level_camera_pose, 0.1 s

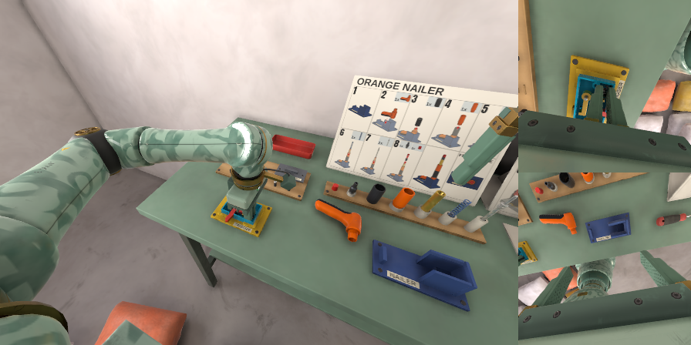R 321 169 154, 0 100 -1, 92 -1 -40, 110. L -24 407 281, -1 100 0, -41 -1 -91, 8. Base. Head 24 43. Camera 449, 0 69 73, 100 0 0
R580542288500600499592499460110 L494602320499600500459499409008 B500500500 E500500

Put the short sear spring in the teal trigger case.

L494602320499600500459499409018
